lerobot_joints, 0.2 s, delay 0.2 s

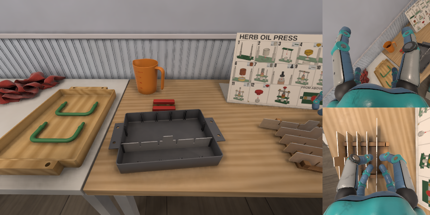R joints -25 83 -5 84 122 -56 46, 277 -594 108, 27 41 -87, 24 -90 -35, 24, tips 0 -19 123, 19 0 123, 0 19 123, -19 0 123. L joints 63 63 -15 135 -109 68 -39, 418 135 588, 69 -67 -29, -65 -74 16, 126, tips 0 73 123, 73 0 123, 0 -73 123, -73 0 123. Torso joints 558. Base. Head -20 38. Camera 157 -30 364, 74 -27 -62, -34 -94 0
{"right_j1.pos": -25.2, "right_j2.pos": 82.7, "right_j3.pos": -4.5, "right_j4.pos": 83.9, "right_j5.pos": 122.1, "right_j6.pos": -55.5, "right_j7.pos": 46.1, "right_grip.pos": 19, "right_thumb_x.pos": 0.0, "right_thumb_y.pos": -18.7, "right_thumb_z.pos": 122.9, "right_index_x.pos": 18.7, "right_index_y.pos": 0.0, "right_index_z.pos": 122.9, "right_middle_x.pos": 0.0, "right_middle_y.pos": 18.9, "right_middle_z.pos": 123.3, "right_ring_x.pos": -19.0, "right_ring_y.pos": 0.0, "right_ring_z.pos": 123.3, "left_j1.pos": 63.5, "left_j2.pos": 62.8, "left_j3.pos": -14.8, "left_j4.pos": 135.0, "left_j5.pos": -108.6, "left_j6.pos": 67.6, "left_j7.pos": -39.3, "left_grip.pos": 100, "left_thumb_x.pos": 0.0, "left_thumb_y.pos": 72.7, "left_thumb_z.pos": 123.1, "left_index_x.pos": 72.8, "left_index_y.pos": 0.0, "left_index_z.pos": 123.1, "left_middle_x.pos": 0.0, "left_middle_y.pos": -72.8, "left_middle_z.pos": 123.1, "left_ring_x.pos": -72.8, "left_ring_y.pos": 0.0, "left_ring_z.pos": 123.1, "t1.pos": 557.6, "forward.pos": 0.0, "left.pos": 0.0, "turn_left.pos": 0.0, "pan.pos": -20.0, "tilt.pos": 38.1}

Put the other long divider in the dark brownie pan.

{"right_j1.pos": -23.0, "right_j2.pos": 80.9, "right_j3.pos": -6.3, "right_j4.pos": 81.6, "right_j5.pos": 121.1, "right_j6.pos": -56.2, "right_j7.pos": 45.0, "right_grip.pos": 19, "right_thumb_x.pos": 0.0, "right_thumb_y.pos": -19.2, "right_thumb_z.pos": 123.0, "right_index_x.pos": 18.4, "right_index_y.pos": 0.0, "right_index_z.pos": 122.9, "right_middle_x.pos": 0.0, "right_middle_y.pos": 18.6, "right_middle_z.pos": 123.2, "right_ring_x.pos": -19.2, "right_ring_y.pos": 0.0, "right_ring_z.pos": 123.0, "left_j1.pos": 63.5, "left_j2.pos": 62.8, "left_j3.pos": -14.8, "left_j4.pos": 135.0, "left_j5.pos": -108.6, "left_j6.pos": 67.6, "left_j7.pos": -39.3, "left_grip.pos": 100, "left_thumb_x.pos": 0.0, "left_thumb_y.pos": 72.7, "left_thumb_z.pos": 123.1, "left_index_x.pos": 72.8, "left_index_y.pos": 0.0, "left_index_z.pos": 123.1, "left_middle_x.pos": 0.0, "left_middle_y.pos": -72.8, "left_middle_z.pos": 123.1, "left_ring_x.pos": -72.8, "left_ring_y.pos": 0.0, "left_ring_z.pos": 123.1, "t1.pos": 557.6, "forward.pos": 0.0, "left.pos": 0.0, "turn_left.pos": 0.0, "pan.pos": -19.9, "tilt.pos": 38.0}
